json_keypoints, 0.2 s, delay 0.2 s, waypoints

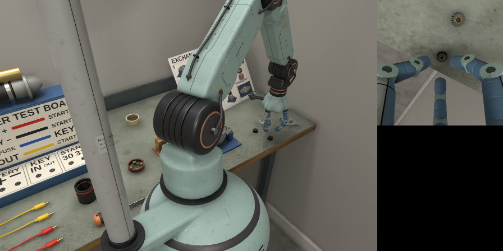R 138 -487 64, 0 1 -100, 3 -100 -1, 32, tips 0 -24 147, 21 12 147, -21 12 147. Base. Camera -446 292 744, 67 -45 -59, -56 -83 -1
{"arm": {"points": [138.0, -487.6, 184.3, 137.4, -460.7, 64.5, 138.9, -512.5, 64.1], "thumb": [0.0, -23.9, 146.7], "index": [20.5, 12.1, 146.7], "middle": [-20.6, 12.3, 146.6]}, "base": [0.0, 0.0, 0.000]}

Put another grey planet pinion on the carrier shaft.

{"arm": {"points": [133.5, -496.5, 168.2, 133.4, -470.5, 48.2, 133.4, -522.7, 48.3], "index": [20.4, 12.1, 146.7], "middle": [-21.2, 12.3, 146.6]}, "base": [-0.3, 0.4, 0.000]}
